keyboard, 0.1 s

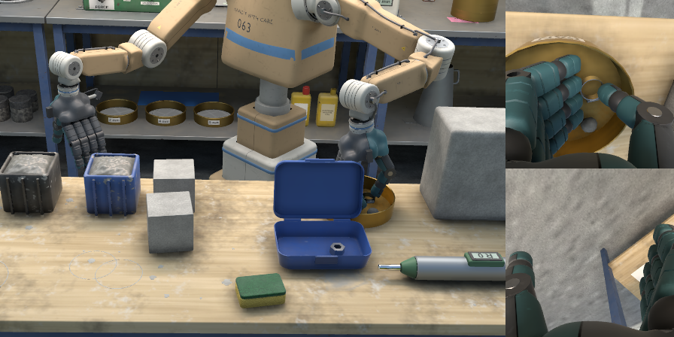R -512 962 1818, 0 100 0, 73 0 -68, 156, tips 0 -96 181, 43 93 184, 14 93 184, -14 93 184, -43 93 184. L 334 865 1459, 19 98 2, 98 -19 8, 21, tips 0 25 180, 43 -22 183, 14 -22 183, -14 -22 183, -43 -22 184. Camera 1699, 2 49 87, 100 -5 0

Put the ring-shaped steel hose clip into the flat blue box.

L> x7 thumb 0 -3 0 index 0 3 0 middle 0 3 0 ring 0 3 0 little 0 3 0
